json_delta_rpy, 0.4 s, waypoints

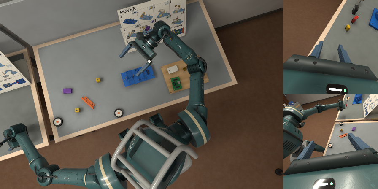R 441 -101 1188, -20 88 -43, 98 19 -6, 110. L 459 732 880, -6 77 -64, 100 8 0, 50. Base. Camera 168 -6 2008, 15 -9 -99, -49 -87 0

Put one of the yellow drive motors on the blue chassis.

{"right": {"position": {"x": 0.1, "y": 0.1, "z": 0.0}}, "left": {"position": {"x": 19.0, "y": -69.1, "z": 2.6}, "rotation": {"roll": -11.0, "pitch": 2.9, "yaw": -23.8}}}
